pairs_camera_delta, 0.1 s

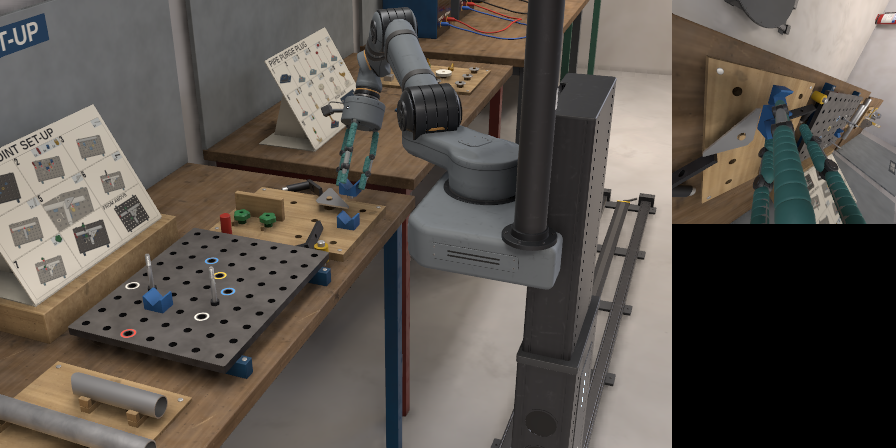R 31 -104 2040, -21 97 -10, 62 5 -78, 52. Base. Camera 917, -4 -89 -45

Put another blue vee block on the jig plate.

position x=-38 y=+1 z=-35 rotation rx=-0.4 ry=-0.1 rz=-0.2 grip=-10
